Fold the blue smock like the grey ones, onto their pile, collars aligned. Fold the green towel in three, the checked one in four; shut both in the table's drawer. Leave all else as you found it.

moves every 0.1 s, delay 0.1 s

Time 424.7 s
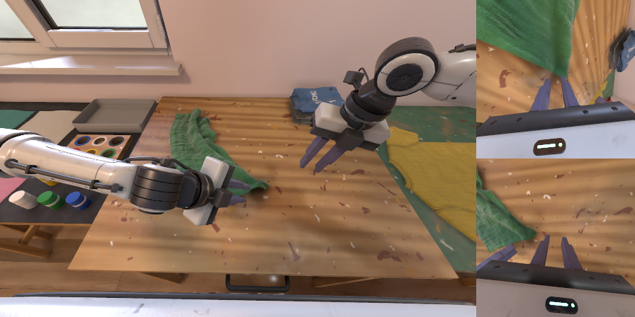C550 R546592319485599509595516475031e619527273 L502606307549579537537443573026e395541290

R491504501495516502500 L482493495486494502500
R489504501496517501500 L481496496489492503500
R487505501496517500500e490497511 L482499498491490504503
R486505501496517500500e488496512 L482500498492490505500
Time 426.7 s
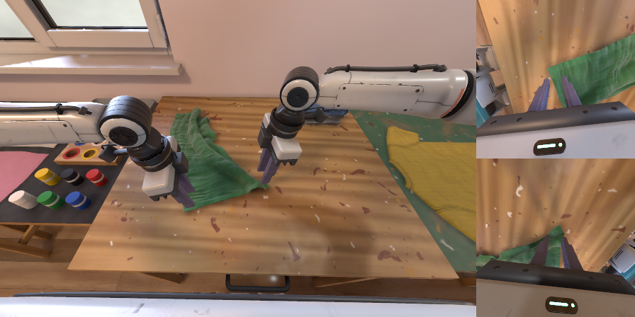C551 R516606320486599497516500401031e594529294 L466609304514599502484500599032e384531282

L500502500
hold
R500500500
L500500500
R501500500500497500500 L500500500500499500500
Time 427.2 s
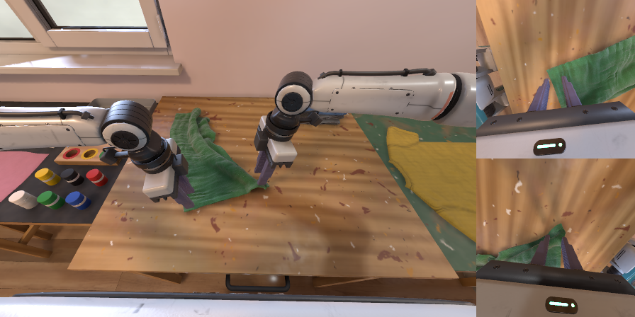C550 R514607320486599498516500401031e593530294 L465610304514599503484500599032e384532282

R502501500500493499500 L499501500500498501500
R503502499501488499500 L498502500499496502500
R503502499501485498500 L498502500499495502497
R504502499501483498500 L498503500499496502500
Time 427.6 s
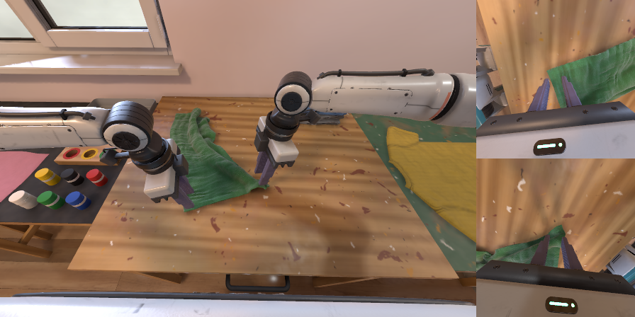C550 R515608320487599497527500404031e593530295 L465611304512599503481500598032e385532282

R503502499501483498500 L498503500499496502500
R504503499501483498500e498498501 L498503500500495502500
R504502499501483498500e497496501 L498502500500495503500
R504502499502483498500 L499502500499496503500
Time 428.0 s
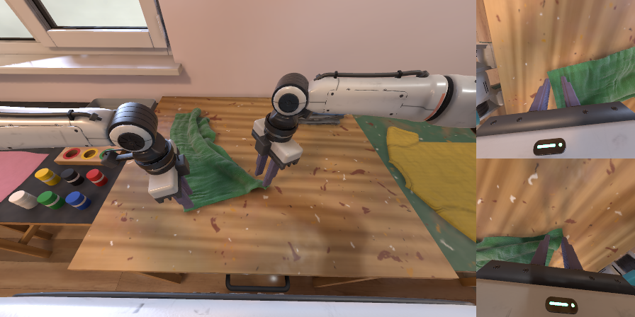C551 R517609320492600496553500415031e591530295 L464612304509600502473500596029e386533284

R503503499501483498500 L499503500499496502500
R503507499501486498500 L498504500500496501500
R502511499501490499500 L498507500500497501500
R501513499 L499508500
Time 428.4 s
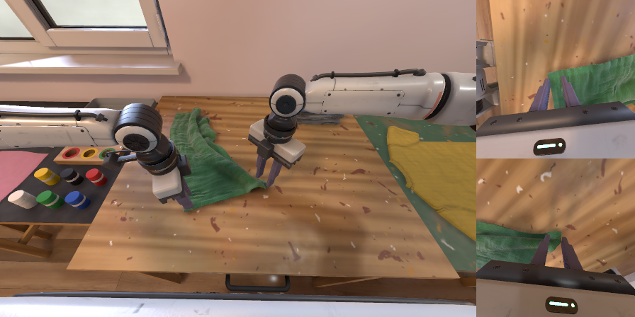C551 R518610320495600496570500428031e591530296 L463613304506600502468500595029e387532285

R500512500500498500500 L500507500
R500508500 L500504500
hold
R500500500
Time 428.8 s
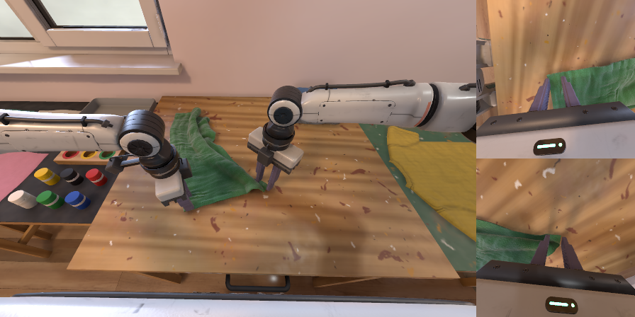C551 R518615319496600496573500432031e590533296 L463615304505600502467500594029e388534285

hold
R500500500 L500501500
R500504500 L500503500
R500508500 L500505500
R500510500 L500505500
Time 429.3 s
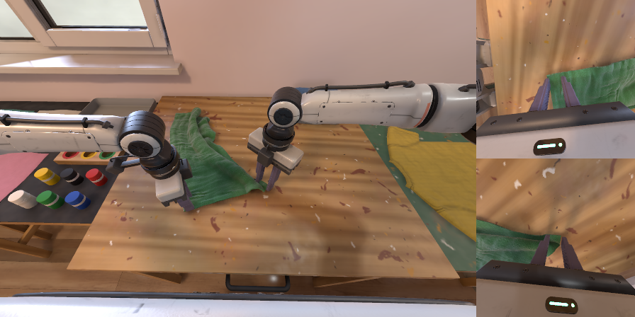C550 R518616319496600496573500432031e590534296 L463616304505600502467500594029e388534285

R500509500 L500504500
R500507500
hold
R500504500 L500501500500500500497
